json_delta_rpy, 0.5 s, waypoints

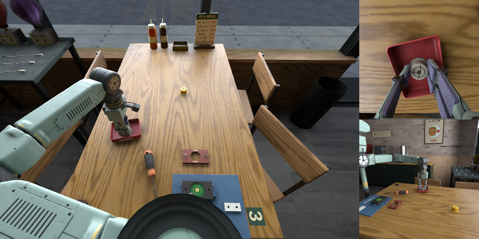R 663 230 29, 0 0 -100, -100 2 0, 34. Base. Head 0 50. Camera 233 0 597, 64 0 -77, 0 -100 0

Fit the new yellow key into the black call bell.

{"arm": {"position": {"x": 0.0, "y": 0.0, "z": -0.7}, "rotation": {"roll": 0.0, "pitch": -0.1, "yaw": 0.1}, "grip": 0.38}, "base": {"forward": -0.2, "left": 0.0, "turn_left": 0.0}}
